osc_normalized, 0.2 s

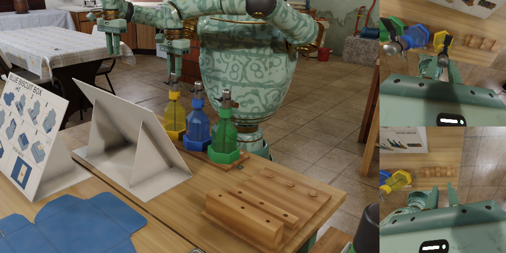R 392 -407 308, 2 -1 -100, 0 -100 1, 22. L 380 -131 262, 0 -1 -100, -22 -98 1, 26. Base. Camera 1355 536 590, -77 -48 -42, -53 85 1

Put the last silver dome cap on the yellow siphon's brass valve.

[0.000, 0.000, 0.000, 0.000, 0.000, 0.000, 0.61, -0.001, -0.011, -0.001, 0.000, 0.000, 0.000, 1.00, 0.000, 0.000, 0.000]
